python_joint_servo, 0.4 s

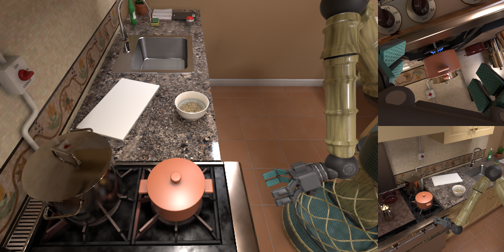R joints 137 17 35 130 42 73 -2, 733 -117 985, 88 -24 -41, 45 69 56, 112. Torso joints 554. Base. Camera 1123 73 1638, -30 -62 -72, -91 42 1
arm.servo_j([2.392, 0.299, 0.603, 2.273, 0.737, 1.281, -0.035])
arm.gripper.move(0.112)
torso.move(0.554)
base.move(0.000, 0.000, 0.000)

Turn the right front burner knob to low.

finish()
